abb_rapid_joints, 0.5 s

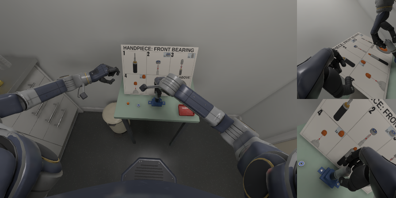R joints 27 41 -76 97 15 -79 47, 499 -30 119, 0 1 -100, 99 17 0, 29, tips 15 25 124, 21 69 125, 4 69 125, -12 70 122, -28 72 109. L joints 61 73 -119 67 14 49 53, 559 201 162, 37 -60 -71, -37 60 -71, 16, tips 17 -25 106, 17 -69 108, 6 -43 75, -10 -40 66, -22 -39 59. Torso joints 696. Base. Head 3 58. Camera 102 4 692, 52 2 -85, 5 -100 0
T_ROB_R: MoveAbsJ [26.8,41.2,-76.1,97.2,14.5,-78.7,47.3], vmax, fine, tool0;
T_ROB_R: g_MoveTo 29.5;
T_ROB_R: Set_thumb [15.2,24.7,124.5];
T_ROB_R: Set_index [21.5,69.5,125.4];
T_ROB_R: Set_middle [4.4,69.0,125.0];
T_ROB_R: Set_ring [-12.4,70.0,121.8];
T_ROB_R: Set_little [-27.9,71.7,109.3];
T_ROB_L: MoveAbsJ [61.0,73.4,-118.8,66.9,13.5,49.3,53.4], vmax, fine, tool0;
T_ROB_L: g_MoveTo 16.2;
T_ROB_L: Set_thumb [16.7,-24.8,106.5];
T_ROB_L: Set_index [17.4,-68.8,108.0];
T_ROB_L: Set_middle [6.1,-43.3,74.5];
T_ROB_L: Set_ring [-9.9,-40.4,65.7];
T_ROB_L: Set_little [-21.7,-39.4,59.2];
Set_torso [695.7];
Set_base [0.0,0.0,0.0];
Set_head [2.7,58.4];

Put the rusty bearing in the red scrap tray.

T_ROB_R: MoveAbsJ [-3.6,44.7,-57.8,77.9,0.1,-112.6,99.6], vmax, fine, tool0;
T_ROB_R: g_MoveTo 28.2;
T_ROB_R: Set_thumb [15.2,27.3,124.5];
T_ROB_R: Set_index [21.5,67.0,125.4];
T_ROB_R: Set_middle [4.4,66.9,125.0];
T_ROB_R: Set_ring [-12.4,67.5,121.8];
T_ROB_R: Set_little [-27.9,69.3,109.3];
T_ROB_L: g_MoveTo 16.4;
T_ROB_L: Set_thumb [16.6,-24.8,106.5];
T_ROB_L: Set_middle [6.1,-43.3,73.8];
T_ROB_L: Set_ring [-9.8,-40.0,65.1];
T_ROB_L: Set_little [-21.5,-39.4,59.3];
Set_base [0.0,-0.1,0.0];
